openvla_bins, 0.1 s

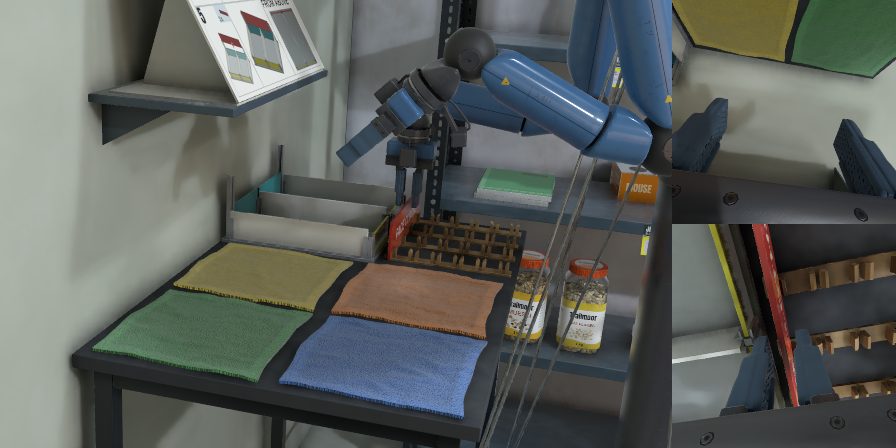R 146 -49 1849, -6 95 29, 96 13 -23, 22. L 32 -116 1389, -72 58 38, -27 26 -92, 94. Base. Camera 1395, 6 -95 -30

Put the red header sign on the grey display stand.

128 128 128 128 128 127 59 128 128 128 128 128 128 255 128 128 128
